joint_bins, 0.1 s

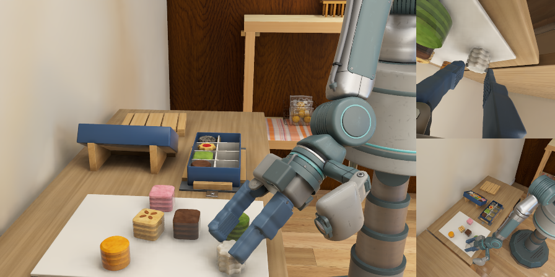R joints -84 66 85 50 -28 -29, 206 766 50, 43 65 -62, -84 55 -1, 42. Torso joints 307. Base. Camera 39 1263 416, 37 -86 -35, -92 -39 0

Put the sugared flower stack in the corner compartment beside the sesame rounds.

128 125 130 130 129 126 117 128 128 128 128
